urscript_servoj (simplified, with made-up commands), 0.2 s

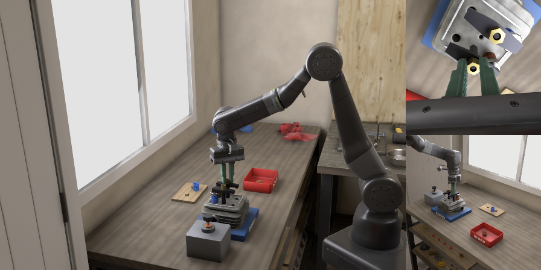R joints -42 32 83 0 64 -120, 466 284 163, 0 0 -100, 29 96 0, 15. Torso joints 438. Base. Camera -633 1105 785, 79 -52 -31, -56 -83 -4
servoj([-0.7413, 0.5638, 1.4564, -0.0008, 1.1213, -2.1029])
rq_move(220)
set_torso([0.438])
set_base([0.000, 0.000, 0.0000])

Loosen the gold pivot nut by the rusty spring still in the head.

servoj([-0.7417, 0.5635, 1.4563, -0.0016, 1.1224, -2.5646])
rq_move(255)
